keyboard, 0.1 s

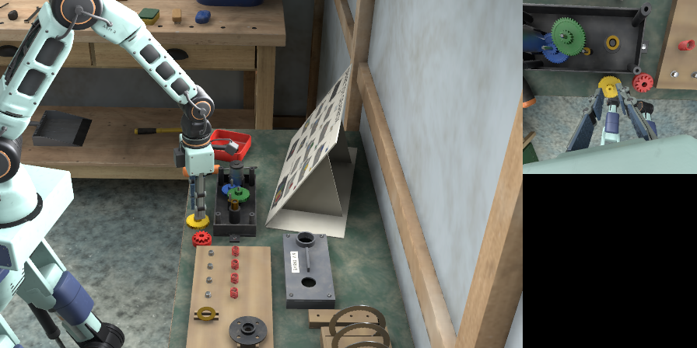R -127 1001 1342, -1 100 0, 31 0 -95, 30. Base. Camera 1051, 1 56 83, 100 -3 0

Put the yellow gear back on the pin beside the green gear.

> f6
